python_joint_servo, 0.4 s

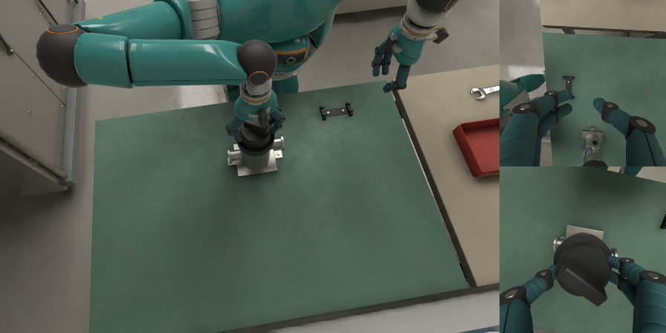R joints 143 87 -99 136 -63 81 165, 341 -202 159, 1 0 -100, 4 100 0, 64, tips 0 -41 145, 12 40 146, -12 39 146. L joints 143 69 -88 121 -56 86 63, 368 117 214, -1 -1 -100, 96 -27 0, 30, tips 0 24 145, 12 -23 146, -12 -23 147. Torso joints 415. Base. Camera 681 -364 833, -36 15 -92, 41 91 -1
right.servo_j([2.498, 1.513, -1.724, 2.367, -1.102, 1.418, 2.886])
right.gripper.move(0.064)
right.move_thumb(0.000, -0.041, 0.145)
right.move_index(0.012, 0.040, 0.146)
right.move_middle(-0.012, 0.039, 0.146)
left.servo_j([2.491, 1.212, -1.544, 2.111, -0.981, 1.500, 1.105])
left.gripper.move(0.030)
left.move_thumb(0.000, 0.024, 0.145)
left.move_index(0.012, -0.023, 0.146)
left.move_middle(-0.012, -0.023, 0.147)
torso.move(0.415)
base.move(0.000, 0.000, 0.000)

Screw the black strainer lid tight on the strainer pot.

right.servo_j([2.500, 1.516, -1.724, 2.371, -1.097, 1.418, 2.915])
right.gripper.move(0.069)
right.move_thumb(0.000, -0.045, 0.145)
right.move_index(0.012, 0.043, 0.147)
right.move_middle(-0.012, 0.042, 0.147)
left.servo_j([2.491, 1.213, -1.544, 2.112, -0.980, 1.500, 1.106])
